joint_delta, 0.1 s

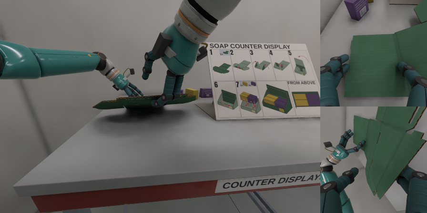R joints 126 49 -101 125 -135 45 85, 472 66 119, 51 52 -69, -49 -48 -73, 66, tips 0 -42 146, 12 41 147, -12 41 146. L joints 78 43 -35 50 -86 70 -156, 699 175 24, 26 -62 -74, -95 -29 -9, 106, tips 0 62 145, 12 -61 147, -12 -62 147. Torso joints 433. Base. Head 7 19. Camera 194 11 161, 94 11 -32, 12 -99 0

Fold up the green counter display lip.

R504501500500504500497499t500500500i500499500m500500500 L486512491545476475518501t500501502i500500500m500501499 T499 B500500500
